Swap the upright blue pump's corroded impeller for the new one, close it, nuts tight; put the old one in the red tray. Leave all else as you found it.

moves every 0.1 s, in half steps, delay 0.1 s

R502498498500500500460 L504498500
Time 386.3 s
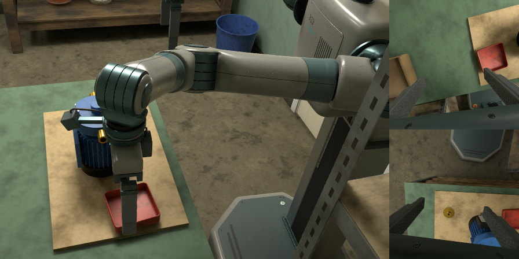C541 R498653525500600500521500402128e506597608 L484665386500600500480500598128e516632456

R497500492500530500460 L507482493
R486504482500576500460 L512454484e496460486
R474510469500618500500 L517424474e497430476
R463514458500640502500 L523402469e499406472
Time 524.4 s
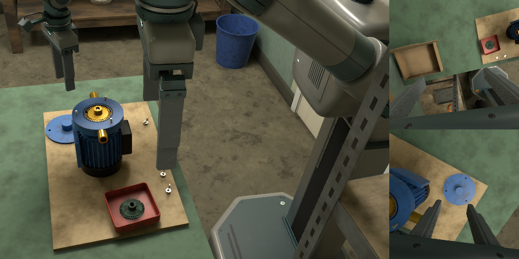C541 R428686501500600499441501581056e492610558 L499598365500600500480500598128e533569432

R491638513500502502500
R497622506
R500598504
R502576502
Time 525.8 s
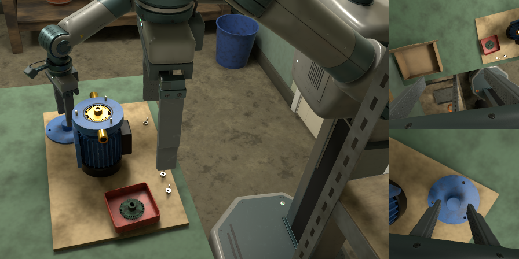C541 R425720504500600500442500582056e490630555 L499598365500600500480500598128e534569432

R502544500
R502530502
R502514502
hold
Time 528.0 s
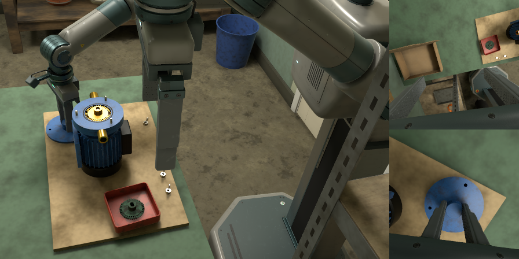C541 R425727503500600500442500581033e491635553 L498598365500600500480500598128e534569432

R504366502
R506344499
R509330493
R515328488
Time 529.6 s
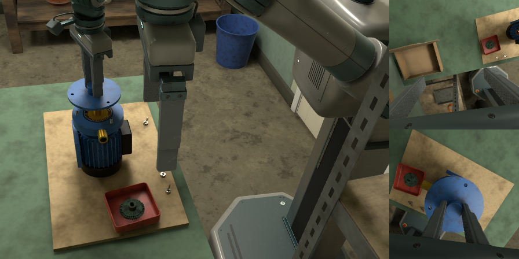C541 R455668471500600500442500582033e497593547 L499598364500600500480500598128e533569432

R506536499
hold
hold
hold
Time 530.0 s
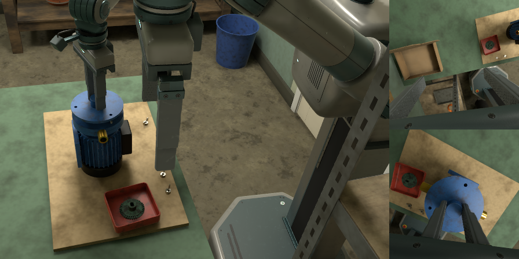C541 R456675471500600500442500582033e496597546 L498598364500600500480500598128e533569432

hold
hold
hold
hold
hold
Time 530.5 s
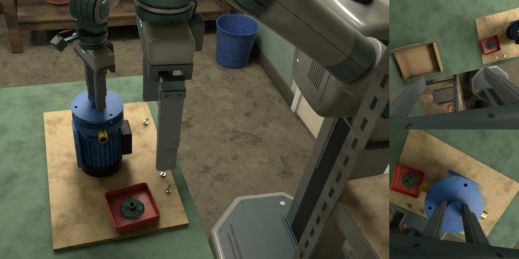C541 R456676471500600500442500582033e496597546 L498598364500600500480500598128e533569432

hold
R500496504
R501498506
R501502506
R502504504
R502508502
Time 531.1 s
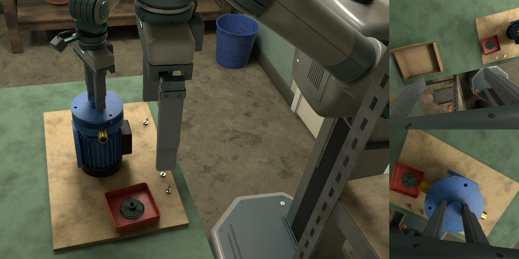C541 R456676471500600500442500582033e496598546 L499598364500600500480500598128e533569432

R504508502
hold
hold
hold
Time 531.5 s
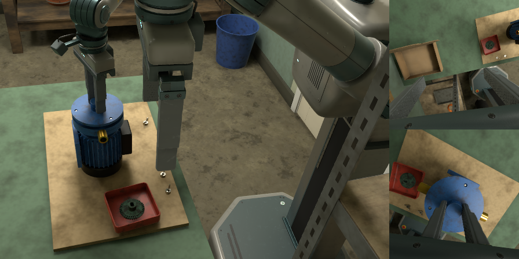C541 R456678471500600500442500581033e495599546 L499598364500600500480500598128e533569432

hold
R502502502
R502508502
R502512502
R502510502
hold
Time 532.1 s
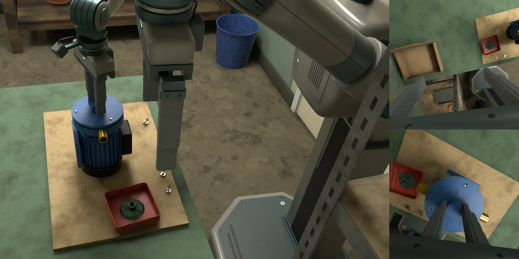C541 R456680471500600500442500582033e495600546 L499598364500600500480500598128e533569432

R504504504500500500523
hold
hold
hold
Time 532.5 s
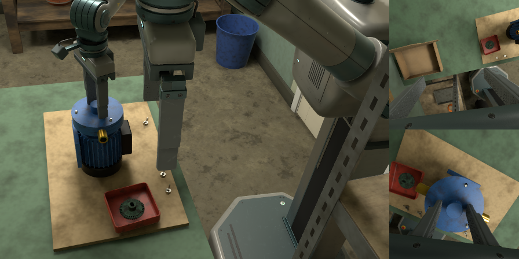C541 R456681471500600500442500582057e495601546 L499598364500600500480500598128e533569432

hold
R502498502
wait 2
R502482502
R502466502
R502448502
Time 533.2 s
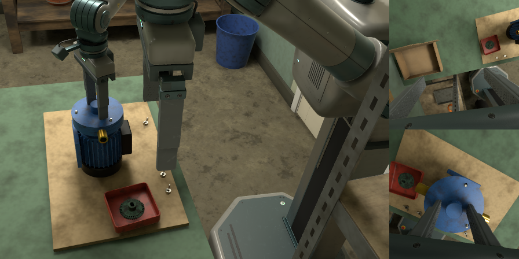C541 R456681471500600500442500582057e495601546 L499598364500600500480500598128e533569432

R506440499500498500483
R525442491500492500500
R550450478500486500500
R584468462500482500500
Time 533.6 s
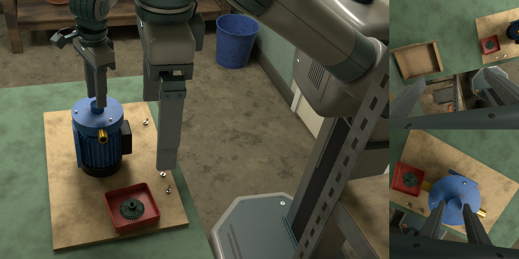C541 R456674471500600500442500581040e496596546 L499598364500600500480500598128e533569432

R611484449500478500500
R630494439500478500500
R638502436500478500500
R636518436500478500500e515488452
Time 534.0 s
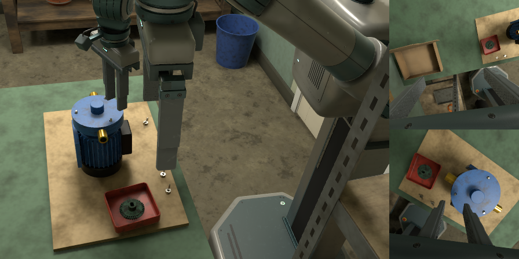C541 R469669464500600500434500575040e498592544 L499598365500600500480500598128e533569432

R630542439500478500500e512502446
R615572446500478498500e506522445
R598600456500478498500e498546446
R575622467500476498500
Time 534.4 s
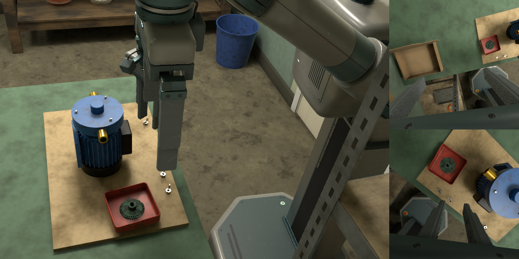C541 R493675453499600500424499565040e500590536 L499598364500600500480500598128e533569432

R558636477500476498500
R541644485498476500500
R529644491498478500500
R517634494498480500500
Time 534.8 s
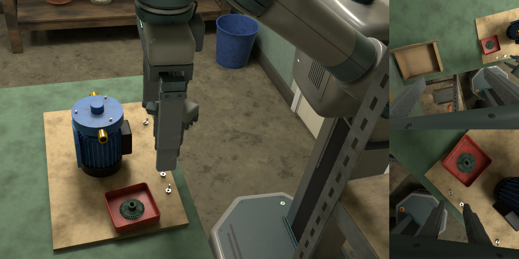C541 R503696448500600501416500554040e499601528 L499598364500600500480500598128e533569432

R510620499498484500500
R506598501
R504576502500494500500
R502546502
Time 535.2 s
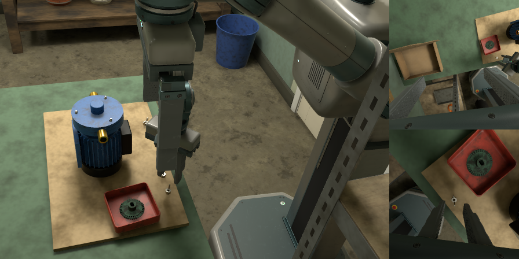C541 R505717447500600500411500546040e498615525 L499598364500600500480500598128e533569432

hold
hold
hold
hold
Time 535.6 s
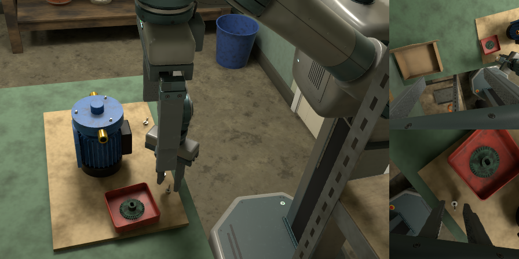C541 R506723447500600500410500544040e498619523 L499598364500600500480500598128e533569432

R500514504
R501530506
R501542506
R502540504
R502528502
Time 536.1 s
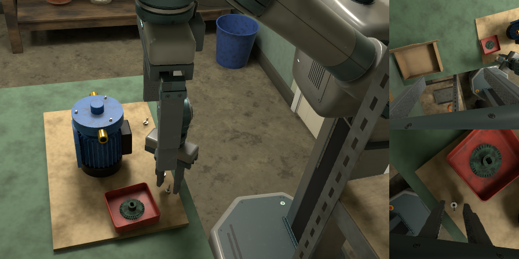C541 R505727447500600501410500545040e498622523 L499598364500600500480500598128e533569432

hold
hold
hold
R502498504498502500460
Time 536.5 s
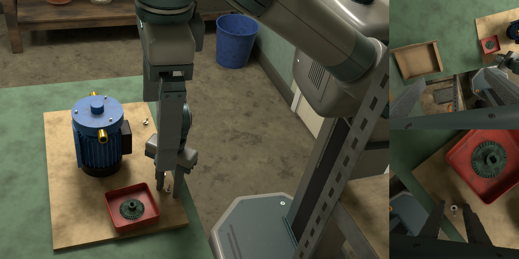C541 R505730447500600500410500545040e498624523 L499598364500600500480500598128e533569432

hold
hold
R500498502500500500500
hold
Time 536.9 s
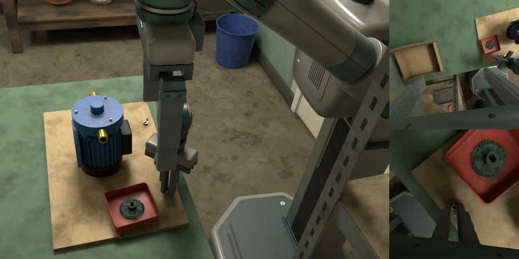C541 R505730447500600500411500545013e498624523 L499598364500600500480500598128e533569432

hold
R502498502
hold
hold
R502480502e502484498
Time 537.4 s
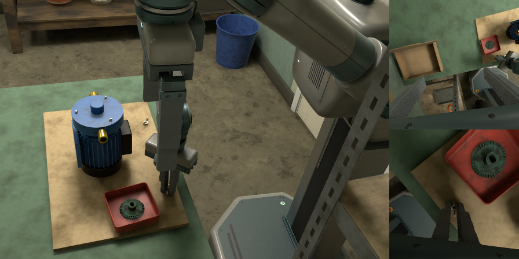C541 R505730447500600500411500545013e498624523 L499598364500600500480500598128e533569432

R502460502e500470504
R502432502
R500410502500494500500
R498384504500464500500
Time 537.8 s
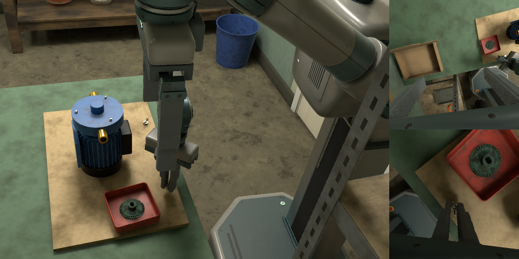C541 R505724447500600500411500545013e498620523 L499598364500600500480500598128e533569432

R494360505500432500500
R487346508500406500500
R477342511502394500500
R462346517502390500500
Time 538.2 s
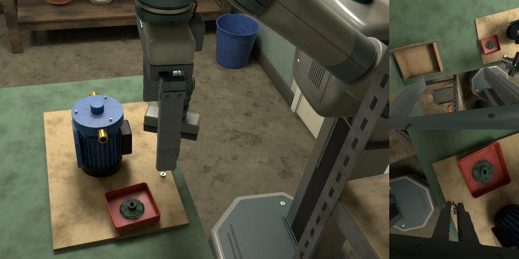C541 R504705448500600500402500517013e498608528 L499598364500600500480500598128e533569432

R446352520502388500500
R423366529500388500500
R403384535500388500500
R386414543500390500500
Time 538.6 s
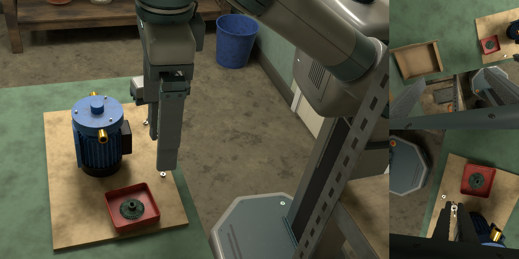C541 R494679451500600500414500450013e498600534 L499598364500600500480500598128e533569432

R374442545500394500500
R367468548500396500500
R363484548500398502500
R365494548500398502500
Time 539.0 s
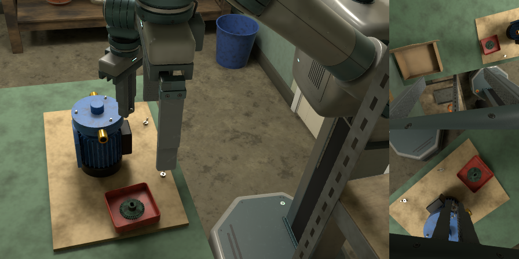C541 R473669457501600500457500410013e496601540 L499598364500600500480500598128e533569432

R369498547500400502500
R378506544500398502500
R394522538500396504500
R417538530500402504500
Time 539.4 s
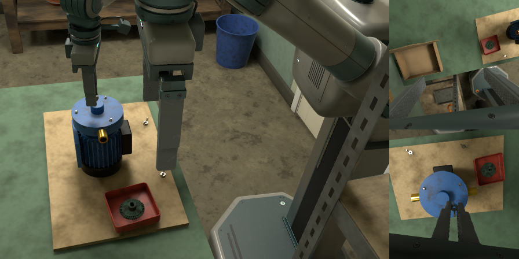C541 R454669464502600500505500400013e495606539 L499598364500600500480500598128e533569432

R450548520500428504500
R475544511500456502500
R493528505
hold
